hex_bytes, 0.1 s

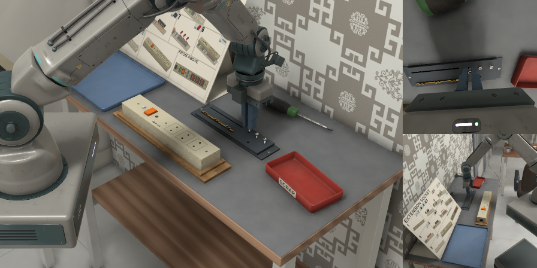R 105 908 1249, 2 100 -4, 66 -5 -75, 8. Base. Camera 951, -1 60 80, 100 1 0

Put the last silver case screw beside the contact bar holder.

7F97EC80F7C580480BFFF800800800
